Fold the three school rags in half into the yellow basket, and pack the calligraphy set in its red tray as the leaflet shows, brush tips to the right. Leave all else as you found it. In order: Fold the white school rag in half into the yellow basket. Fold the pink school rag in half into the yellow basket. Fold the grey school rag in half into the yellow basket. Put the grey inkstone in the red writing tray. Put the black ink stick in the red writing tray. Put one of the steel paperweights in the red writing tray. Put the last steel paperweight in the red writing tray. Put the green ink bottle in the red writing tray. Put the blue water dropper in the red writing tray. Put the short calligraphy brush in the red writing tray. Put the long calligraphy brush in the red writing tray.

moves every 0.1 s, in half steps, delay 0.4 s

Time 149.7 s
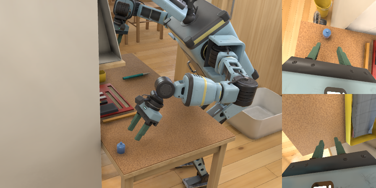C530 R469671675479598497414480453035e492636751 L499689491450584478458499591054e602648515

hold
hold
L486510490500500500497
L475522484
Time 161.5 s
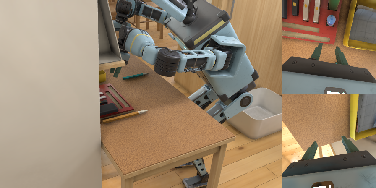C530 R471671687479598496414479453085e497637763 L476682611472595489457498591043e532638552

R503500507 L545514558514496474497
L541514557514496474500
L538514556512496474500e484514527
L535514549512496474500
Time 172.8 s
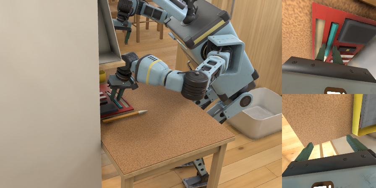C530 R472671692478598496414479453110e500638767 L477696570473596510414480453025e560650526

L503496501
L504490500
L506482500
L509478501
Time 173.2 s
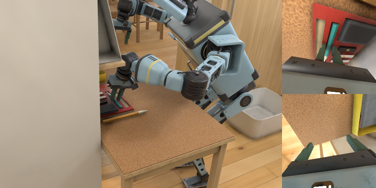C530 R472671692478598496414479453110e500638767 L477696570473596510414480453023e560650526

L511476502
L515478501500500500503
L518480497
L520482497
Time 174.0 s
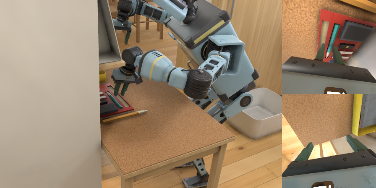C530 R472671692478598496414479453110e500638767 L483688570473596510414480453026e563647524

L509498495496514500500
L517496489491526499503
L519494489489528498500
L517496489489530498500
L517498487491530499500
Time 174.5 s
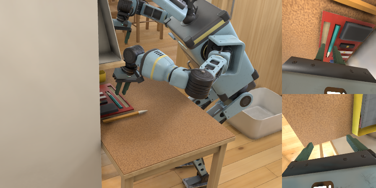C530 R472671692478598496414479453110e500638767 L484688570473596510413480454026e564647524

L516498486491530499504
L516498486489528500500
L516498486489528500500
L513500484490530497500
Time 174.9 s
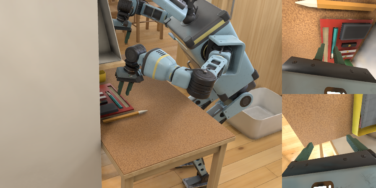C530 R472671692478598496414479453110e500638767 L488687567476597508405478479029e566646523

L513500484490530497503e507492497
L513500484489528500500e511492496
L511498483489528500500e509496497
L510500481490530497500e507498497
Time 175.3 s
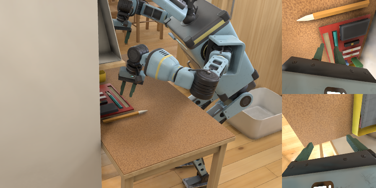C530 R472671692478598496414479453110e500638767 L491686564478597505402478500033e569646522

L509502479490530497500
L509502479489530500500
L509502479489530500503
L509502478489530500500
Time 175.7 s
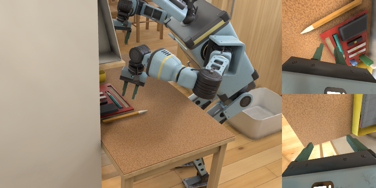C530 R472671692478598496414479453110e500638767 L494686560480598502405480523036e571645521

L507504478491530499500
L507506478490530497500
L504506477489530498500
L504506477489530500500
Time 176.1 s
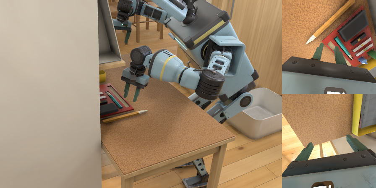C530 R472671692478598496414479453110e500638767 L496687556481598499413484546039e574645520

L503506480489530500503
L502506482489532500500
L499506481489530500500
L496508482491524499500
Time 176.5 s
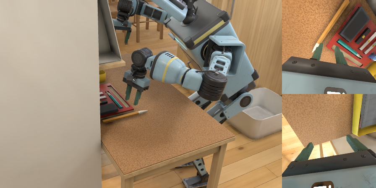C530 R472671692478598496414479453110e500638767 L497688551482598495426489566039e576646519

L494510483493518498500
L489514483496516500500
L487514483496514500500e498496501
L492510490497508499500
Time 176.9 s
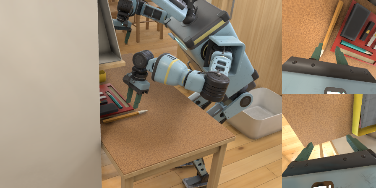C530 R472671692478598496414479453110e500638767 L497689547480598492443496582042e578647518

L497502497
hold
hold
L494506496500500500495
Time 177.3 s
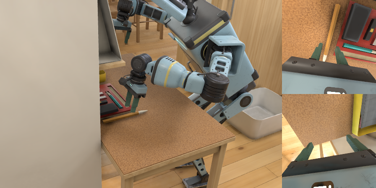C530 R472671692478598496414479453110e500638767 L495692543480598490452499588042e577646519

L486512492500502500500
L486516492500502500495
L490514495500502500495
L495512498
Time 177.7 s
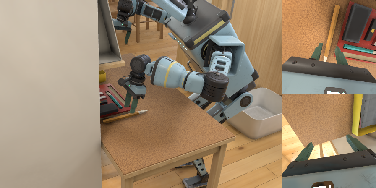C530 R472671692478598496414479453110e500638767 L494693542480598490453499588041e577647519

L497512497498500501496
L499512498
L500510500
L500510500
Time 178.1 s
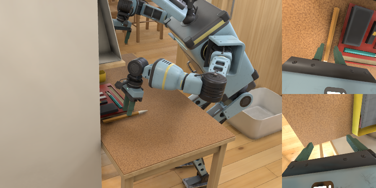C530 R472671692478598496414479453110e500638767 L492696541480598491454499589032e575648519

L497508499
L497506499
L500502500
hold
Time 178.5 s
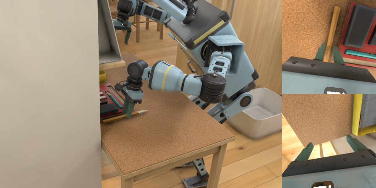C530 R472671692478598496414479453110e500638767 L492698541480597490454500589028e575649519

hold
hold
L500500500500500500495
hold
L500500500502500499495
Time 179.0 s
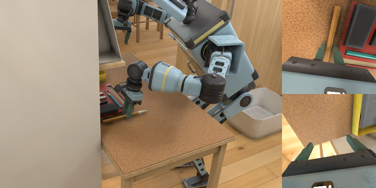C530 R472671692478598496414479453110e500638767 L492699541480597490454500589028e575649519

L500500500502500499495
hold
L500500500500500500495
hold
L500500500500500500495
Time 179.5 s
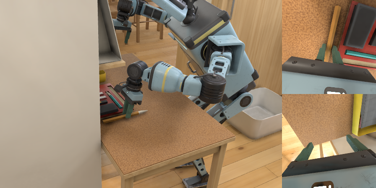C530 R472671692478598496414479453110e500638767 L492699541480598491454499589018e575649519

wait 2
L503488503
L506478504
L508472504
L508474504
L508480505
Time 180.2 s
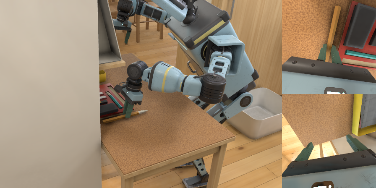C530 R472671692478598496414479453110e500638767 L492699541481598491454499589017e575649519

L508484505500498500500
L507486508500488500500
L506488511501478502500
L506490515499472503500
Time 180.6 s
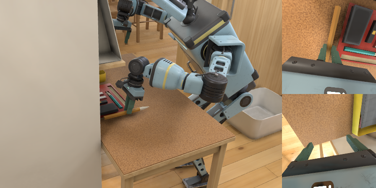C530 R472671692478598496414479453110e500638767 L494693542480598491454499589017e576647519

L504490518498470501500
L502492523500470500500
L502494527500470500500
L500494530500472500500e478490508
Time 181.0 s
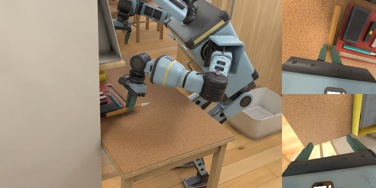C530 R472671692478598496414479453110e500638767 L495690544481597488444499583017e576646519

L499492530501472502500e478490508
Re502496499 L497494531501470502500e473490512
L497496533500470500500
L495494534500472500500
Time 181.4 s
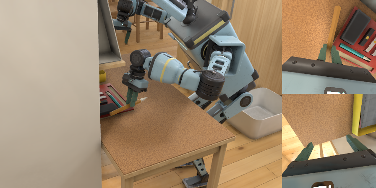C530 R472671692478598496414479453110e499638767 L496688549483597484427499568017e571645521

L495500532500472500500
R500500500 L492498529501470502500
L491498527501470502500
L491498527501472502500
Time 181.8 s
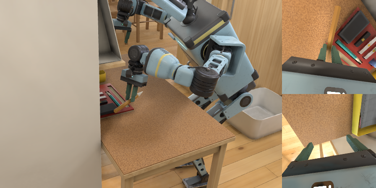C530 R472671692478598496414479453110e500637767 L495687556486597481413498550017e565643523

L489500528500472500500
L487502528500470500500
L486502531501470502500
L486502531501472502500
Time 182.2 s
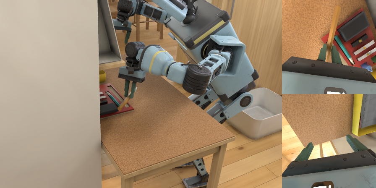C530 R472671692478598496414479453110e500637767 L493687563490597479404497529017e558643527

L486502531501472502500e470486524
L487504533500472500500e471476526
L484504532500470500500e470478528
L485504529501470502500
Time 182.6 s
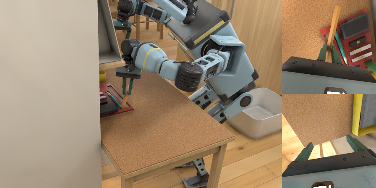C530 R472671692478598496414479453110e500637767 L491687569494597477400496507017e551643532

L487504528501472502500
L488506526501472502500e477494524
L489504523501470502500e482482521
L492504518500470500500e482484521
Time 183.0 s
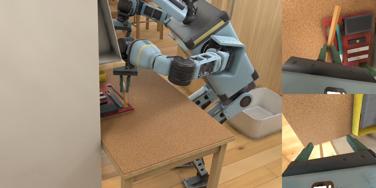C530 R472671692478598496414479453110e500638767 L487688577499597477402495482017e545639538

L492506514500474500500
L493508509501484502500
L491508505
L491514503500500500500
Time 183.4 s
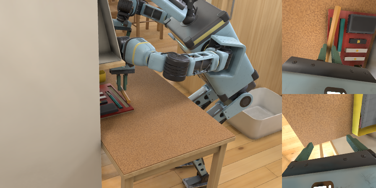C530 R472671692478598496414479453110e500638767 L485689582503597477407494463017e540637543

L487516500
L486518497
L488516496
L492510496
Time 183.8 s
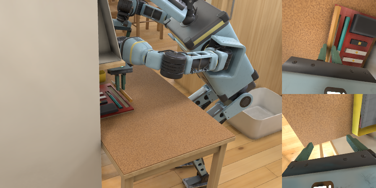C530 R472671692478598496414479453110e500638767 L483691584505597478411494454017e538638544

hold
hold
hold
L500500500
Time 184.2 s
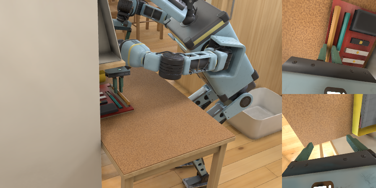C530 R472671692478598496414479453110e499638767 L480694583505597478411494454017e537640545

L499500498
hold
L499502498500498500500
hold
L500502500
L501502502
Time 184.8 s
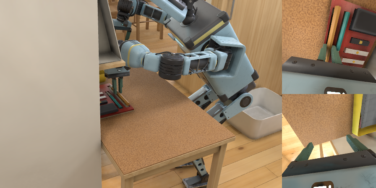C530 R472671692478598496414479453110e500638767 L480695583505597478411494454017e537640545

L501504502
L500504500
L500504500
L500504500
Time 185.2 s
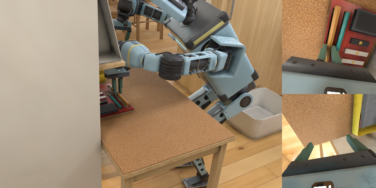C530 R472671692478598496414479453110e500638767 L480695583505597478412494453017e537640545

L500506500
hold
hold
hold
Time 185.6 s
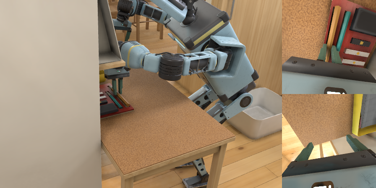C530 R472671692478598496414479453110e500638767 L480696583505597478412494453017e537640545

L500500500500500500510
L500500500500500500507
hold
hold
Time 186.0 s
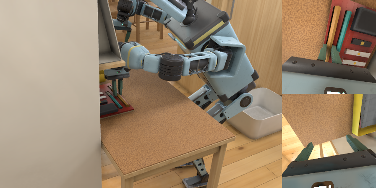C530 R472671692478598496414479453110e500638767 L480697583505597478412494453017e537641545

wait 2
L500496500
L503490501
L505484502
L508478504
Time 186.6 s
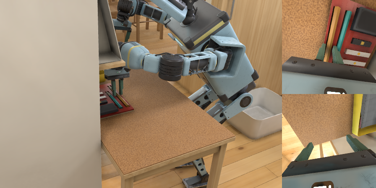C530 R472671692478598496414479453110e500638767 L480697583505597478412494453024e537641545

L510474505500502500509
L516474503503506501500
L523474500504510500514
L531470497505510502500
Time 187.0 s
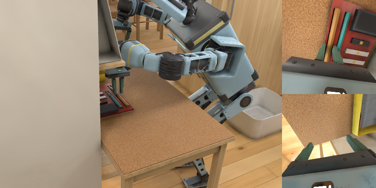C530 R472671692478598496414479453110e500638767 L481693583505597478412494454024e538639545

L536470493505510502508
L539474490504510500500
L541476489504512500510
L542476487507514502500
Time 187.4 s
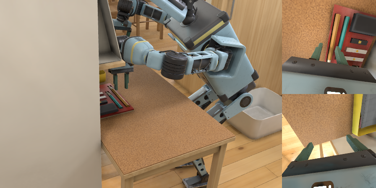C530 R472671692478598496414479453110e500638767 L487686583502598481409494460048e541637541

L542478482508516504510
L543480478508516504500
L545480472507516502510
L548480469507514502500e561494464
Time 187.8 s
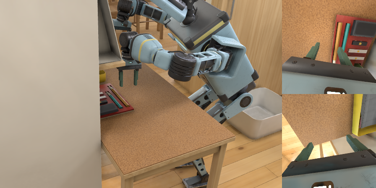C530 R472671692478598496414479453110e500638767 L496681580499599485405494469067e549635534

L553482465507514502510
L556484460507516502500
L556486456507516502510
L559484452507516502500
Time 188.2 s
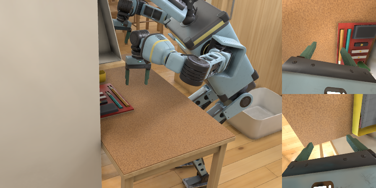C530 R472671692479598496414479453110e500638767 L505677575495599490403493478080e562635526

L562484449507514502510
L565486446507514502500
L550490458505512502500
L523496481
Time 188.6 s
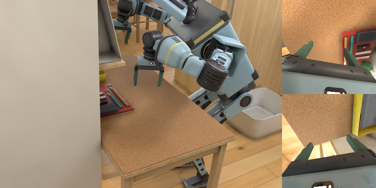C530 R472672692479598496414479453110e500637767 L517673565492600496401492490100e579637519

hold
hold
hold
hold
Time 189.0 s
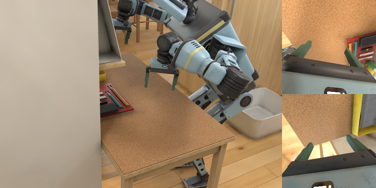C530 R472671692478598496414479453110e500637767 L528671557490600500400490498110e595640516

hold
hold
hold
hold
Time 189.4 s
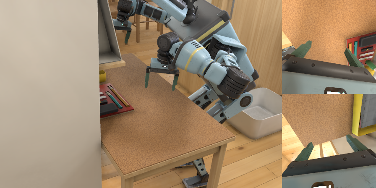C530 R472671692478598496414479453110e500637767 L528671557491600500400491498110e594640516

hold
hold
hold
hold
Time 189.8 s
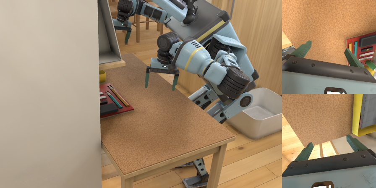C530 R472671692478598496414479453110e500637767 L528671557491600500400491498110e594640516

hold
hold
hold
hold
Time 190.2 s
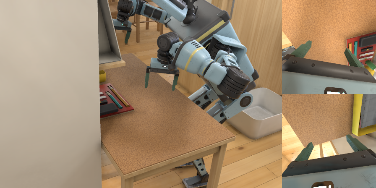C530 R472671692478598496414479453110e500637767 L528671557491600500400491498110e594640516

done
